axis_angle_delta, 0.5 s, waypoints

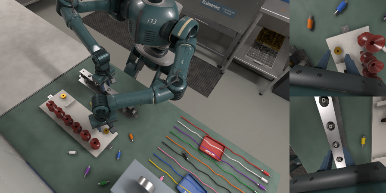R 417 11 77, 0 0 -100, 100 1 0, 31. L 580 173 61, 0 0 -100, 87 -49 0, 44. Base. Camera 780 478 834, -49 -29 -82, -61 78 9

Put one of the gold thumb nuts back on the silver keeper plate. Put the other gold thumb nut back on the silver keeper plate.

right position: 0.0 0.0 -0.7; rotation: 0.71 -0.61 0.35 0.1; gripper: 0.0
left position: 0.0 0.0 0.1; rotation: -0.03 -0.83 -0.55 0.1
base: 0.0 0.0 0.0
